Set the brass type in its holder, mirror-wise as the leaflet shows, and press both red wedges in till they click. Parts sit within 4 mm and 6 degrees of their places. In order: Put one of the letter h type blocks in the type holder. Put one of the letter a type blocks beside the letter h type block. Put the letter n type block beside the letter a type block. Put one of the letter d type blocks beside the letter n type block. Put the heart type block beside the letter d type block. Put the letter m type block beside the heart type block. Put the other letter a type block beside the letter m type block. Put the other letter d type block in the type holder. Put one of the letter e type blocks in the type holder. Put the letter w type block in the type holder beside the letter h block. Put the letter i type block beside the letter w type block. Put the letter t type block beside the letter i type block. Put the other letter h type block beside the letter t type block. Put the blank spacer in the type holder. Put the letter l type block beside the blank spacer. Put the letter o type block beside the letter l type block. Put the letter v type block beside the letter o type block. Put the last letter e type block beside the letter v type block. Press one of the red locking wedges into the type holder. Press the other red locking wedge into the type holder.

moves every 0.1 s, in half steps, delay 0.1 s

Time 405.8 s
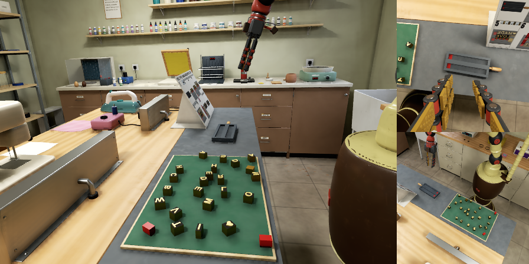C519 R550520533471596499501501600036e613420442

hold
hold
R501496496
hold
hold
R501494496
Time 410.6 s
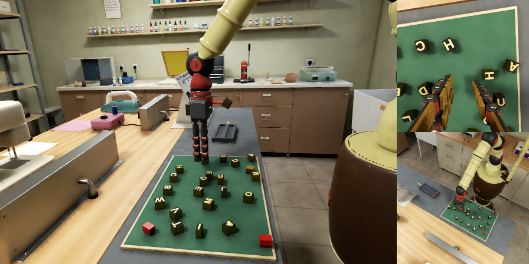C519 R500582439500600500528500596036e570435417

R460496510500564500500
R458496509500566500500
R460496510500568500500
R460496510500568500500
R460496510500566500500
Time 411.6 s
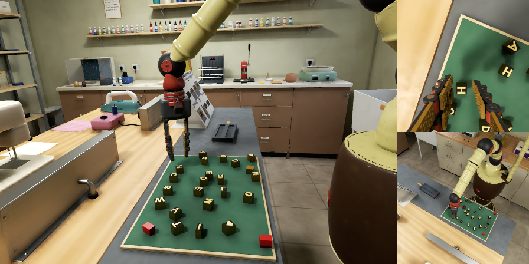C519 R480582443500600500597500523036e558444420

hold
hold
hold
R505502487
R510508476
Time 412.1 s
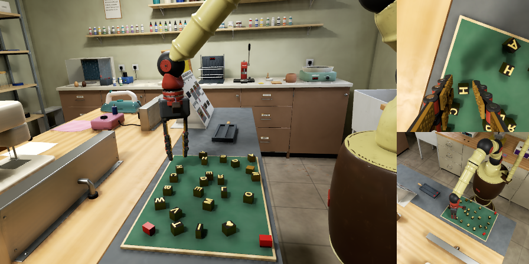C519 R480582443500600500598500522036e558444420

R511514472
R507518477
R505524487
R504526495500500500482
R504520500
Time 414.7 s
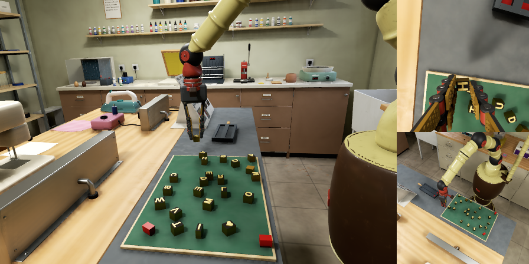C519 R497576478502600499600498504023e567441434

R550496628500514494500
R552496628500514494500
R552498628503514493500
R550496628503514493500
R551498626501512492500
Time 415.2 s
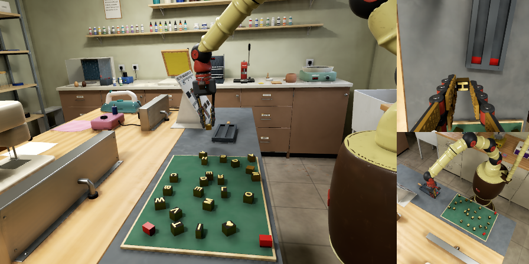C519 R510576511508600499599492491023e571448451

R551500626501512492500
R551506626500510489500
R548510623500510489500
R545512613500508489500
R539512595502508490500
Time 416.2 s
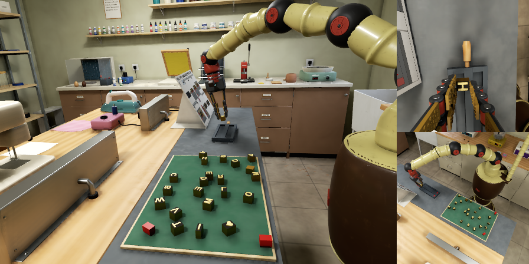C519 R528581558520598495595479479023e573477480

hold
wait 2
R500494494
hold
R500494494
hold
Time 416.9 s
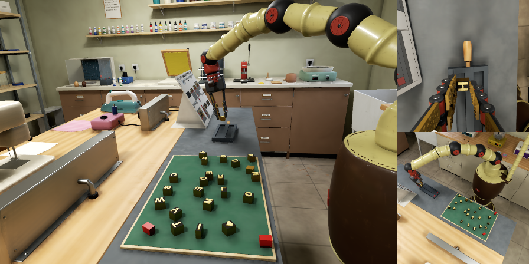C519 R528581557520598495596479479023e573477480

hold
hold
R500508494
R499518493
R499522493501502498500
R500516496
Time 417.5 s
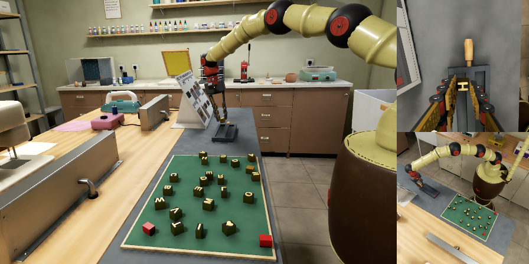C519 R528584557520598495595479479023e573478480

R501510496502500501500
R503504497
R500500500501500503500
R498500499502500505500
R501502498504500512500
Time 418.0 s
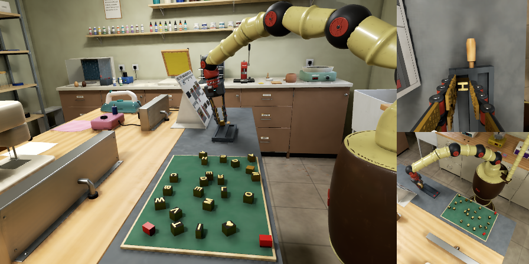C519 R527587557520598495595480478023e572479481

R504502495504500521500
R508502497507500526500
R509504499507500526500
R507500503504500517500
R505498504
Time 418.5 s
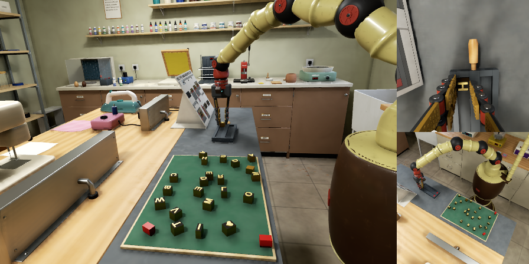C519 R529589557500600500597500478023e580469479

R504496501
hold
R503496499
hold
R503496499500500500514
R503496499500500500508
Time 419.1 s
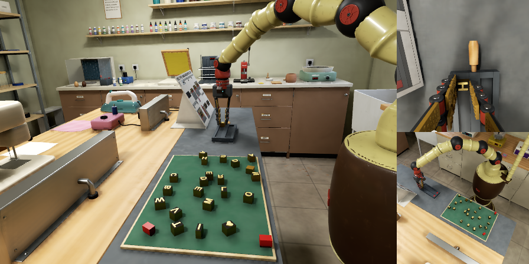C519 R529589557500600500597500478023e580469479

hold
hold
hold
hold
hold
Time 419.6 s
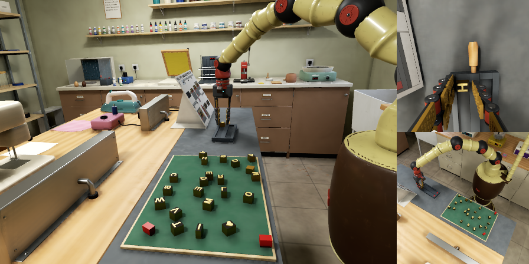C519 R529589558500600500597500478032e581469480

hold
R501488496
R501478496
R501466498
R501458496500500500504
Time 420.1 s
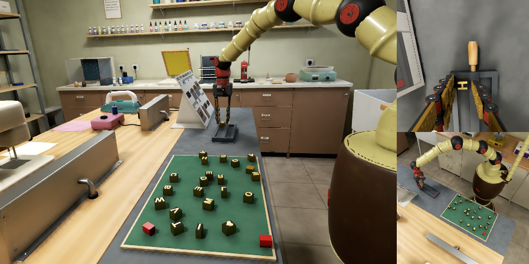C519 R529587558500600500597500478032e581468479

R500456485500502500500
R495460470500506500500
R486466443500510500500
R479472418501512498500
R471480396501516498500
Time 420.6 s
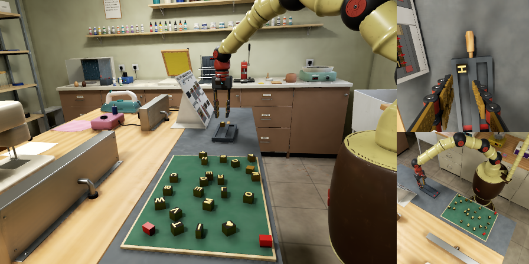C519 R527578547500600500596500472036e581457471

R469486384500518500500
R469492378498520499500
R468496380498518499500
R468498380498518499500
R468498380497518501500
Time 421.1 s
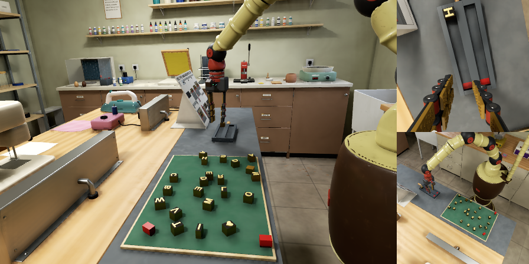C519 R518576517500600501590500456036e578446455

R468498380497516501500
R469502378498516499500
R469508378498514499500
R469512382500514500500
R472516392499512502500
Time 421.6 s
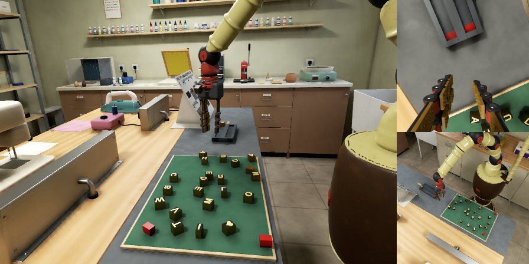C519 R509578486500600501583500444036e575440439

R476514409497510501500
R485514434497506501500
R490510461498504499500
R497506481
hold
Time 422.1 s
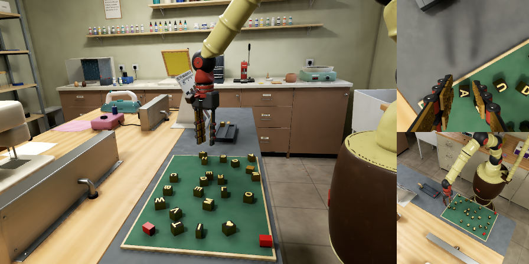C519 R505582471501600501580500440036e572439433

hold
R504496501499500502500
R504496501
hold
hold
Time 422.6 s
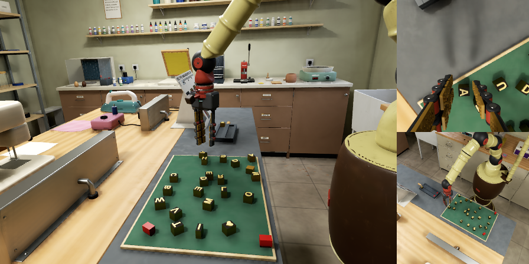C519 R505582471500600500580500440036e571440433

hold
R503496503
Re483500510
R503498503
hold
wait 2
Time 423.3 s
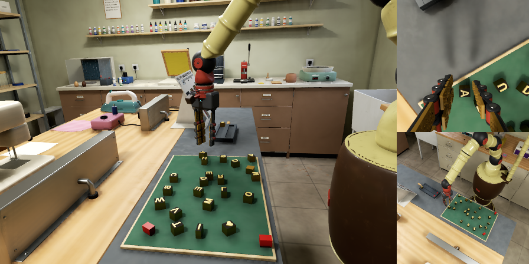C519 R505582472500600500580500440036e571439433

R496500488
R490506477
R487512473500498500500
R488518476
R493522484
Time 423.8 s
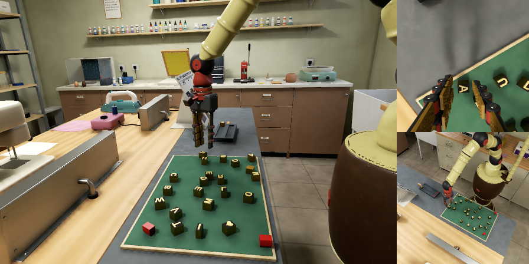C519 R502584467500600500580500440036e568441432

R500524494500500500482
R502518501
R502508501
R502500501
hold
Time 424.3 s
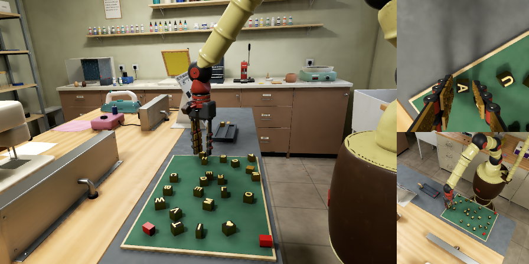C519 R502589466500600500580500440033e566443432

hold
hold
hold
hold
R502488501
R502476501
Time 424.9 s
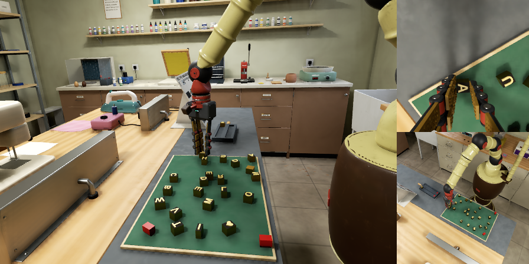C519 R502590466500600500580500440024e566443432

R502460501
R504450501
R506452507500492500500
R509462514498482499500
R512472529498468499500
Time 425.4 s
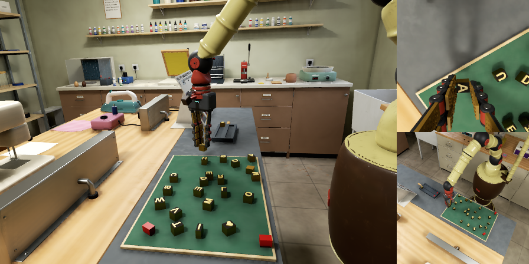C519 R502580467500600501583500444024e571438431

R515478543500452500500
R519484555500438500500
R523486561500430500500
R524492563500428500500
R523494565501426498500
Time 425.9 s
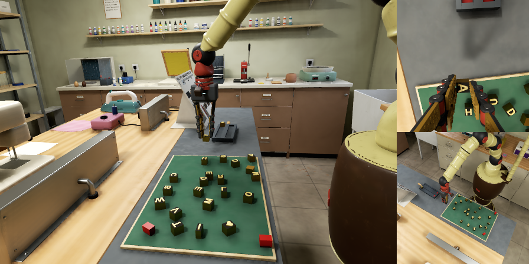C519 R506576478500600500599499483024e573438435

R522496563501426498500
R522496563503426499500
R525498562503424499500
R522496563503424497500
R522494563503424497500
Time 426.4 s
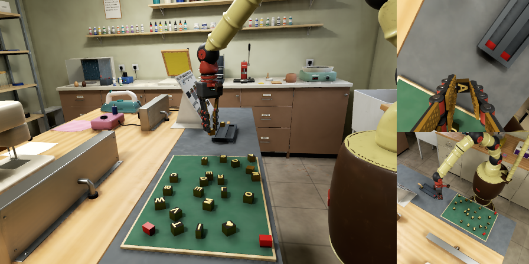C519 R512576496502600501584498554024e575441444

R522496563503426497500
R522496563504424500500
R522496563504424500500
R523496561507424499500
R523496561507424499500
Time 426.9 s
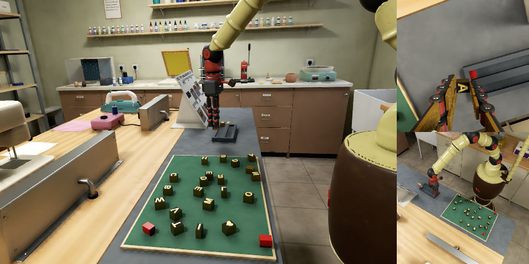C519 R517576511502600505538495592024e577443450

R521496560506424500500
R520496562508424501500
R520496562507424503500
R521496560507422503500
R523498561507422503500
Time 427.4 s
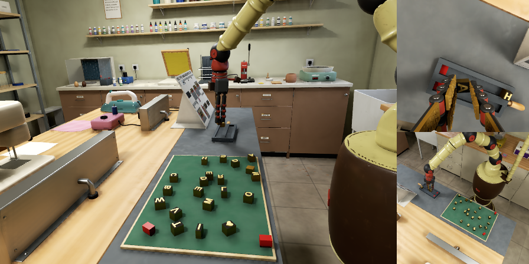C519 R523576529496599510465489593024e582445458

R521500560509422506500
R519504559508422507500
R520506558506424507500
R519510555506430507500
R516510547504438506500
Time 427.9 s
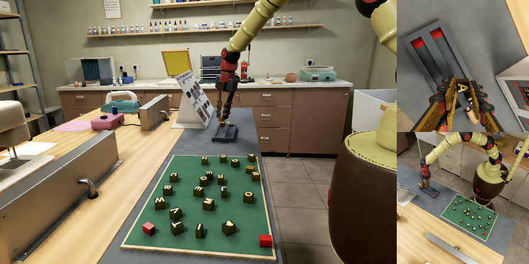C519 R527578544486599509418483554023e587449466

R512510530504456506500
R506504517502472505500
R504500506
hold
hold
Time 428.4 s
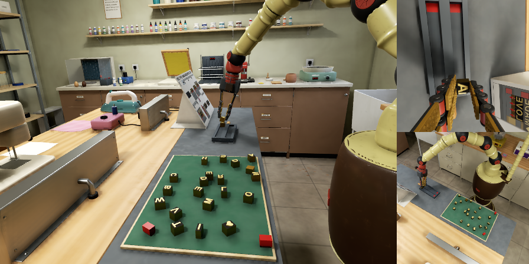C519 R530581552479598504405479522024e589454473

hold
hold
hold
R501494496500498500500
R500494494
hold
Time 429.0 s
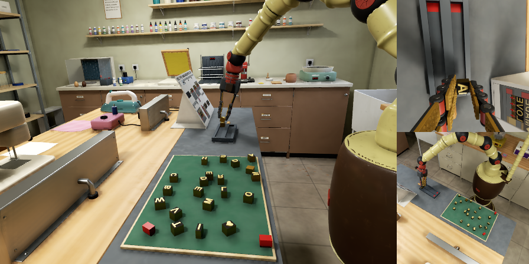C519 R530581552480598504405479522024e589454473

hold
Re491500507
hold
R501504496
R501514496
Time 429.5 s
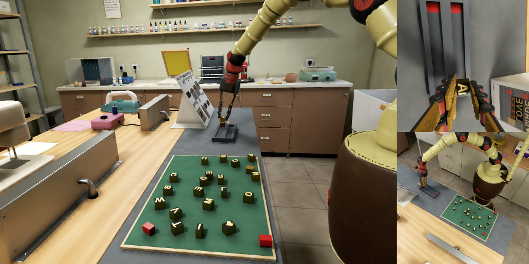C519 R530581552480598504405479522024e589453473

R500522496
R499520497
R501514498
R503506499
R503502497
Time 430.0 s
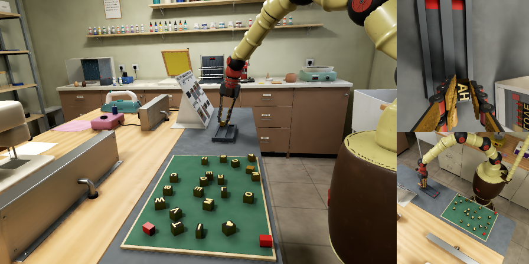C519 R530586552480598504405479522024e588456474

R506500496501500498500
R504502495499500491500
R500504496497500481500
R496506499493500474500
R494508500494500472500
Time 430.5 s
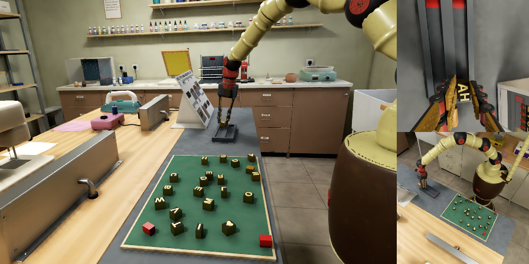C519 R529588552490600502403490522024e584460476

R497506503496500479500
R500500504
R503496503501500498500
R503496499
hold
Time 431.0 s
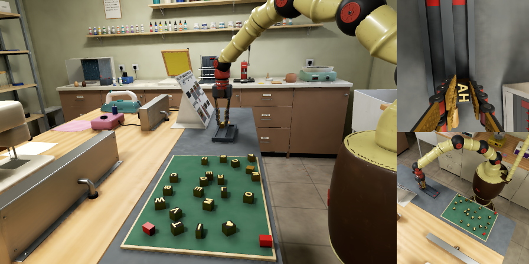C519 R528589553500600500402500522024e580465477

hold
R503498499500500500515
R503498499500500500508
hold
hold
hold
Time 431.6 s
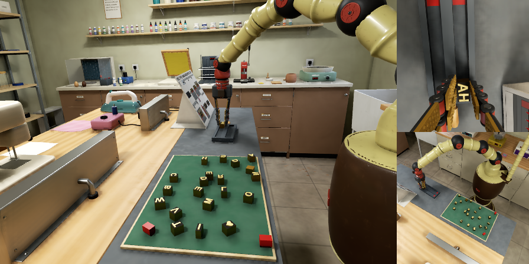C519 R528589553500600499403500522028e580466477

hold
R500494496
hold
hold
hold
